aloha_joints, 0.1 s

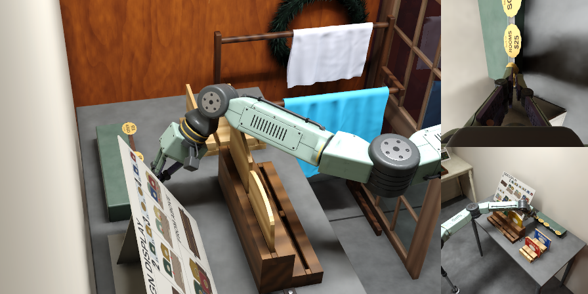R joints -49 89 82 64 -60 -71 43, 969 266 71, 51 29 -81, -70 -40 -59, 4. Torso joints 616. Base. Camera 549 1245 1006, 21 -76 -62, -96 -28 2
[-0.853, 1.553, 1.440, 1.109, -1.046, -1.236, 0.747, 0.03, 0.616, 0.000, 0.000, 0.000]

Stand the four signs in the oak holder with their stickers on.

[-0.853, 1.551, 1.441, 1.108, -1.044, -1.232, 0.747, 0.06, 0.615, 0.000, 0.000, 0.000]
